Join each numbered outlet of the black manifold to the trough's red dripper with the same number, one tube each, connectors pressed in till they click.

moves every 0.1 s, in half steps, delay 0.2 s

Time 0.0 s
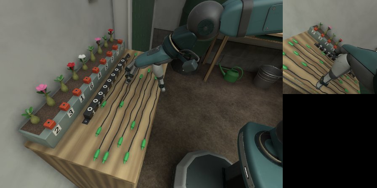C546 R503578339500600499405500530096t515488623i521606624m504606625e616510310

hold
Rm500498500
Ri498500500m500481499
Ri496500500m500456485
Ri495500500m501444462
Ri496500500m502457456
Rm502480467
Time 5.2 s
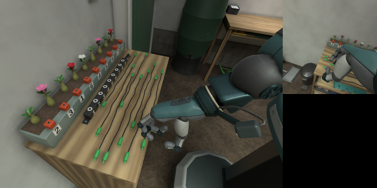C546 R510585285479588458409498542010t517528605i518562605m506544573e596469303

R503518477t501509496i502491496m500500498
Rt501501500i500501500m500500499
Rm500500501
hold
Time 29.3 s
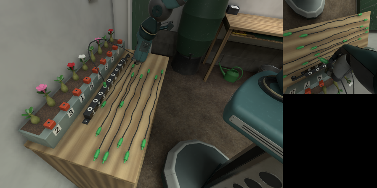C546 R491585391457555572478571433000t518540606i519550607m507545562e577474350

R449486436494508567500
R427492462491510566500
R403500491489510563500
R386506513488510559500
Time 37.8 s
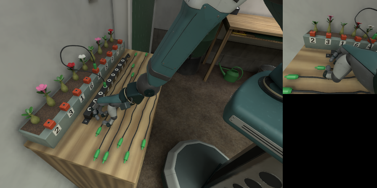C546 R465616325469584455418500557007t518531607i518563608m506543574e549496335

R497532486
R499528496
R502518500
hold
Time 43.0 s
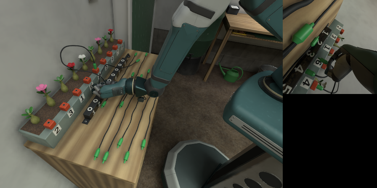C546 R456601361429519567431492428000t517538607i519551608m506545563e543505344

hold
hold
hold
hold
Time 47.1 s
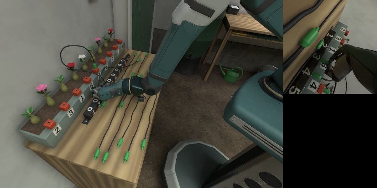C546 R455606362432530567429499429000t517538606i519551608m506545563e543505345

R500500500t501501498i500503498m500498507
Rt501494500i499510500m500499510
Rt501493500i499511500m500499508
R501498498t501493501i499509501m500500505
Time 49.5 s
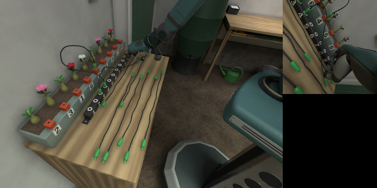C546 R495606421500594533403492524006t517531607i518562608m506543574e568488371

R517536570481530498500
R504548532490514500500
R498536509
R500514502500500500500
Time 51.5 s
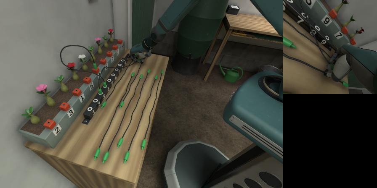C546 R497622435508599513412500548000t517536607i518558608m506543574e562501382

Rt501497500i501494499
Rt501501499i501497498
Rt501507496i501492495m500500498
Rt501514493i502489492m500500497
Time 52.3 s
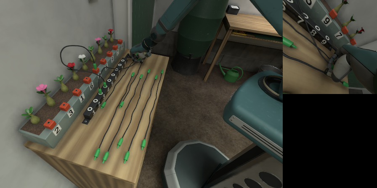C546 R497622435508599513412500548000t518538606i519551607m506543572e562501382

Rt500508496i498493496m500500497
Rt501510495i501491494m500500497
Rt500506497i501494496m500500497
Rt501507497i502493496m500500497
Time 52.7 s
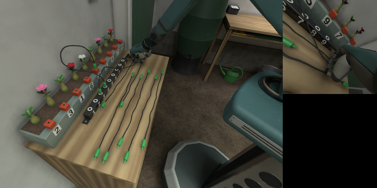C546 R497622435508599513412500548000t518537606i519551608m506544568e562501382

Rt500506497m500500497
Rm500501498
Rt499507496m500501498
Rt499509496i496494496
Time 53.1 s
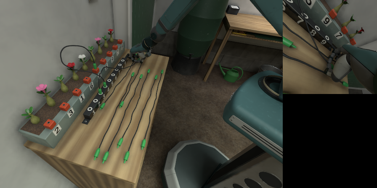C546 R497622435507599514412500548000t519537606i524550607m506544564e562501382

Rt500511495i497493495m500501499
Rt500512494i497492495
Rt500513493i498490493
Rt502514492i502487491
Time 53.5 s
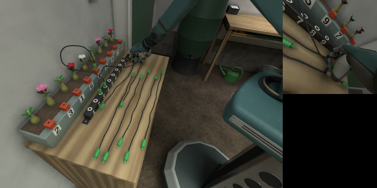C546 R497622435507599513412500548000t518538606i522551607m506545563e562501382

Rt501510495i502490494
Rt501512494i502489493
Rt501509496i502492495
Rt501507497i501493496
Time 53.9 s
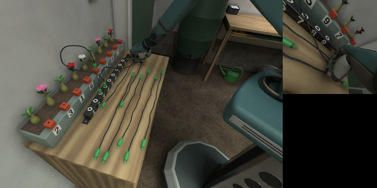C546 R497622435508599514412500548000t518538606i519551608m506545562e562501382

hold
hold
hold
hold
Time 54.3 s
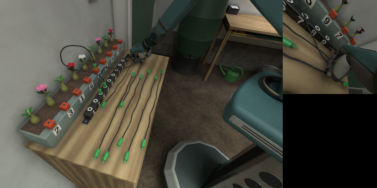C546 R497622435508599513412500548000t518537606i519551608m506545562e562501382

R500476500
R499452496500500502500
R493436471500502508500
R487436439496506515500
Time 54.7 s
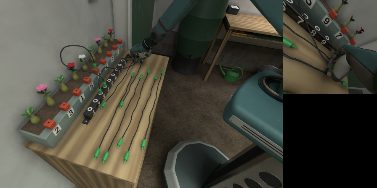C546 R497619435507599514412500548000t518537606i519551608m506545562e563498380

R482444416493510522500
R478452402490510527500
R477458397489508530500t501509496i502492495
R476460395489508530500t501510495i502491494
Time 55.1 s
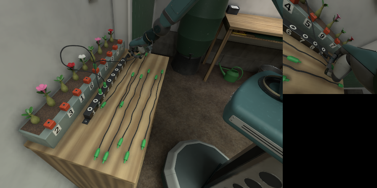C546 R494607422495599510415491552000t518537606i519551608m506545562e567487370

R476460393487506530500t501511494i502489493
R474462393485504530500t502513493i503488492
R474464393483504531500t502514492i503487491
R473468391480502529500t502515491i503486490
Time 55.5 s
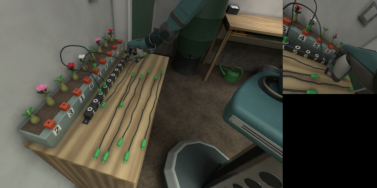C546 R488598400474597503422478558000t518538606i519551608m506545562e570481360

R473470391478500528500
R471472390476498528500
R471476390474496529500
R471480390472496527500
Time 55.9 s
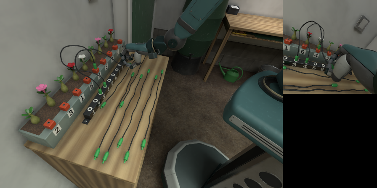C546 R482591378455588489428470563000t518538606i519551608m506545562e571478352

R471484390472494527500
R471486388469492526500
R469488388467492525500
R467488389467490525500
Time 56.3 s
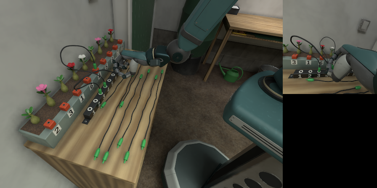C546 R476586355439574472432469566000t517538606i519551608m506545562e567480345

R465490391464490523500
R459492399463490524500
R434494425457496525500
R410500460453502526500
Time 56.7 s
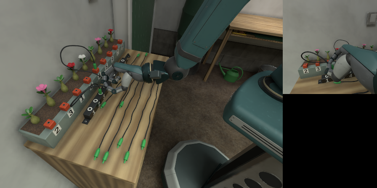C546 R469583332431553451432475569000t517538606i519551608m506545562e559485337

R396504495452506524500
R394508520458508521500
R405512531467508516500
R421518532480506511500
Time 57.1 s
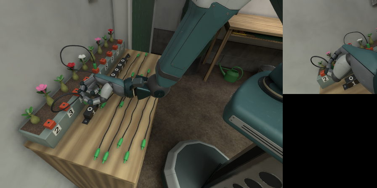C546 R449582324423522440437488576000t517538606i519551608m506545562e546500335

R441524527489504507500
R458526521
R477516514500502500500
Rt502513493i503488492
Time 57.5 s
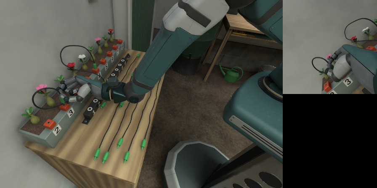C546 R434585328420508440440494580000t517538606i519551608m506545562e539512337

R499500506t501509496i502492495
Rt501507497i502493496
hold
hold
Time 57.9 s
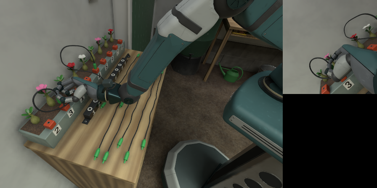C546 R432587329420508441440494580000t517538606i519551608m506545562e538513337

hold
hold
hold
R502500500500500498500
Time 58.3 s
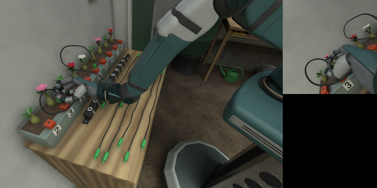C546 R432587330420508441441494580000t518538607i521551609m506545562e538513337

R502498501500500492500
R500496502498500484500
R500494502497500480500
R502496501497500478500
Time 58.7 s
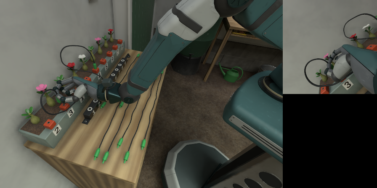C546 R432587330420512441440496580000t518538607i521551609m506545562e540510337

R502496501497500478500
R500496502499500478500
R500496502499500480500
R500496502498500482500
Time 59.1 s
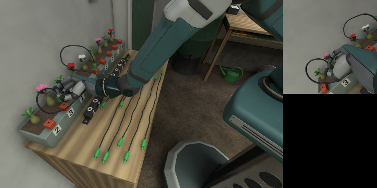C546 R432587330422522441441507580000t518538607i521551609m506545562e543504337

R502498501497500488500
R500498502499500494500
hold
hold
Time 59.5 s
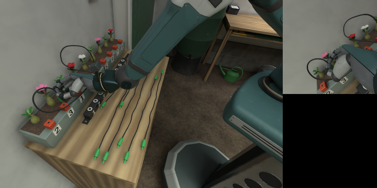C546 R433586330425530441442515580000t518538607i521551608m506545562e545501337

hold
R500502500502500508500
R500506500501500514500
R502512500500500516500
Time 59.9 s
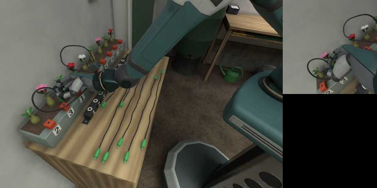C546 R433586330425529441442513581000t518538607i521551608m506545562e545501337

R502512500500500516500
R504512499501500512500
R502508500
R500508500
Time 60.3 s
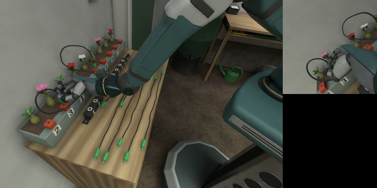C546 R433588330422521441441507580000t518538607i521551608m506545562e542506337

R500506500498500500500
R500508502
R500510502
R500510500
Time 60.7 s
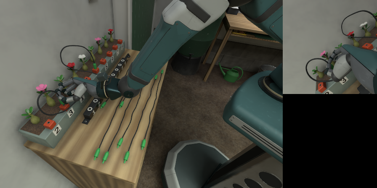C546 R433590330422520441441507581000t518538607i521551608m506545562e541508337

R500512500t500508496i500492495
Rt500510495i500491494
Rt501511494i501490493
Rt501512493i502488492
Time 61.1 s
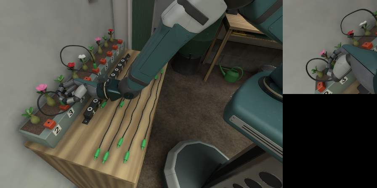C546 R433591330422520441441507581000t518538607i520551608m506545562e540509337

Rt502514492i503487491
R502510500t502515491i503486490
hold
hold
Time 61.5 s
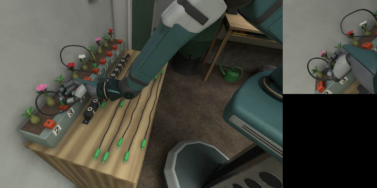C546 R433591330422520441441507581000t518538606i519551608m506545562e540508337

hold
R500516500
R500522500
R500526500
R502530500
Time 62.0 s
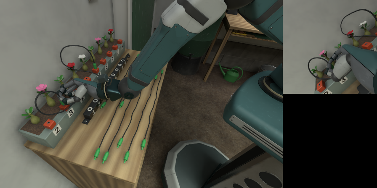C546 R433591330422520441441506581000t518538606i519551608m506545562e540509338

R502530500
hold
hold
hold
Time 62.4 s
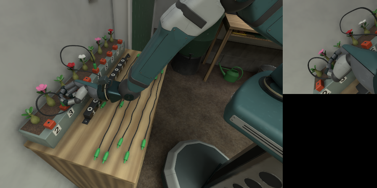C546 R433593330422519441441506581000t518538606i520551608m506545562e539510337

hold
R500510500500500498500t501513493i502489492m500500501
R500500500500500500500t501506496i501497496m500499505
R498498500t500497500i499508499m500498510
Rt500494500i499511500m500499508
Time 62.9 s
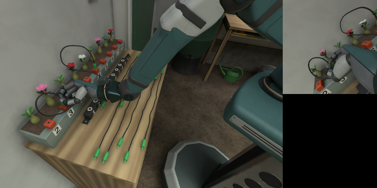C546 R433592330422520441441506580000t518538606i520551608m506545563e540510337

Rt500493501i498511501m500500506
R502498501t500494501i499506501m500500504
R515490511500502500500t500498500
R533478519
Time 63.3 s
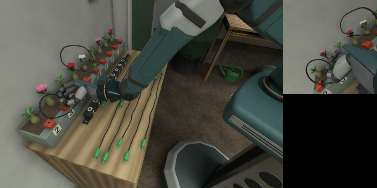C546 R432592330422520441441506581005t518532606i518562608m506544572e540510338

R558470517503502497500t500501500i500499500
R580470507507500494500
R597478491510496491500
R607490474516492488500
